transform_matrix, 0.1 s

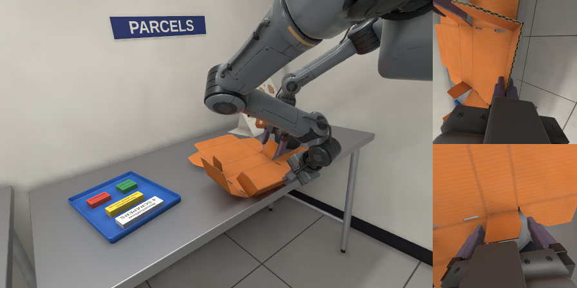R 618 -131 52, 23 14 -96, 97 -4 22, 94. L 395 3 33, 67 -3 -74, -74 2 -67, 7. Base. Camera -153 585 490, 81 -46 -36, -52 -85 -9
right matrix: 0.005 0.974 0.227 0.618 0.989 -0.039 0.144 -0.131 0.149 0.223 -0.963 0.052; gripper: 0.094
left matrix: -0.035 -0.744 0.667 0.395 -0.999 0.022 -0.027 0.003 0.005 -0.668 -0.744 0.033; gripper: 0.007
base: 0.000 0.000 0.000

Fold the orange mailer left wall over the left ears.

right matrix: 0.006 0.974 0.228 0.619 0.989 -0.040 0.145 -0.131 0.150 0.225 -0.963 0.053
left matrix: -0.033 -0.745 0.667 0.395 -0.999 0.022 -0.025 0.002 0.004 -0.667 -0.745 0.034; gripper: 0.000
